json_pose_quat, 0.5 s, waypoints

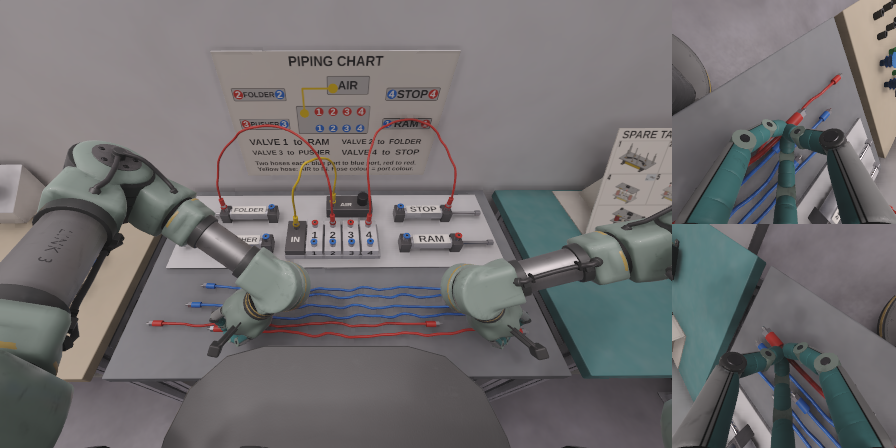R 317 -356 68, 3 -59 -81, -3 81 -59, 1, tips 0 -9 145, 9 1 148, -7 1 148. L 319 225 68, 1 59 -81, 1 81 59, 0, tips 0 6 144, 7 0 147, -8 0 147. Base. Head 0 50. Camera 103 -1 671, 64 0 -77, 0 -100 0
{"right": {"position": [0.317, -0.356, 0.068], "rotation": [0.009, -0.019, 0.950, -0.311], "gripper": 0.001, "thumb": [0.000, -0.009, 0.145], "index": [0.009, 0.001, 0.148], "middle": [-0.007, 0.001, 0.148]}, "left": {"position": [0.319, 0.225, 0.068], "rotation": [0.003, 0.007, 0.951, 0.308], "gripper": 0.000, "thumb": [0.000, 0.006, 0.144], "index": [0.007, 0.000, 0.147], "middle": [-0.008, 0.000, 0.147]}, "base": [0.000, 0.000, 0.000], "head": [0.000, 0.874]}

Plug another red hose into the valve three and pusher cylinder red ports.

{"right": {"position": [0.317, -0.352, 0.081], "rotation": [0.009, -0.020, 0.957, -0.288], "gripper": 0.041, "thumb": [0.000, 0.016, 0.127], "index": [-0.029, -0.017, 0.112], "middle": [0.031, -0.018, 0.111]}, "left": {"position": [0.319, 0.221, 0.081], "rotation": [0.002, 0.007, 0.957, 0.289], "gripper": 0.038, "thumb": [0.000, -0.016, 0.129], "index": [-0.030, 0.017, 0.112], "middle": [0.028, 0.015, 0.114]}, "base": [0.000, 0.000, -0.001], "head": [-0.008, 0.869]}
